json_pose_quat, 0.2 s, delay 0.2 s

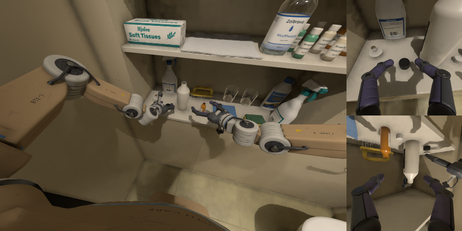R 541 -17 132, 75 58 -30, -61 79 1, 90, tips 0 -54 146, 0 52 147. L 593 191 54, 88 -6 -47, -6 -100 0, 47, tips 0 32 146, 0 -32 146. Camera 99 20 522, 65 17 -74, 25 -97 0
{"right": {"position": [0.541, -0.017, 0.132], "rotation": [0.558, -0.258, 0.765, 0.192], "gripper": 0.090, "thumb": [0.000, -0.054, 0.146], "index": [0.000, 0.052, 0.147]}, "left": {"position": [0.593, 0.191, 0.054], "rotation": [0.017, 0.857, -0.025, 0.515], "gripper": 0.047, "thumb": [0.000, 0.032, 0.146], "index": [0.000, -0.032, 0.146]}}

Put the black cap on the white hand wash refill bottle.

{"right": {"position": [0.543, -0.015, 0.130], "rotation": [0.570, -0.258, 0.755, 0.197], "thumb": [0.000, -0.054, 0.147], "index": [0.000, 0.053, 0.147]}, "left": {"position": [0.596, 0.192, 0.052], "rotation": [0.017, 0.852, -0.030, 0.522], "gripper": 0.048}}
